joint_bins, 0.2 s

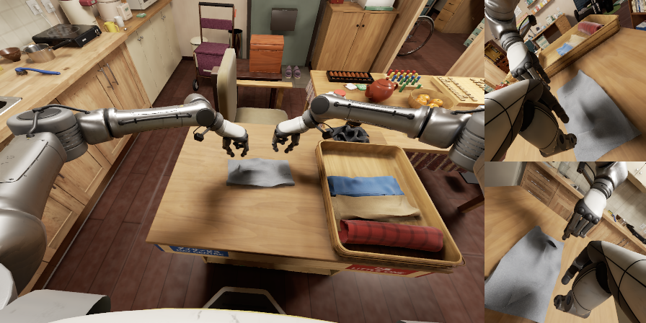R joints 68 49 -77 90 110 -45 -46, 660 -114 75, 0 6 -100, 7 100 6, 10, tips 15 32 134, 16 70 135, 7 47 80, -11 44 72. L joints 63 46 -72 99 93 -45 -30, 625 56 75, 0 -5 -100, -7 100 -5, 10, tips 15 -32 134, 16 -70 136, 7 -47 80, -11 -43 72. Torso joints 745. Base. Camera 133 5 638, 63 4 -78, 7 -100 0

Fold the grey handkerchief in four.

126 130 129 133 127 132 129 25 128 128 128 128 128 128 128 128 128 128 128 128 126 129 130 128 130 131 125 26 128 128 128 128 128 128 128 128 128 128 128 128 128 128 128 128
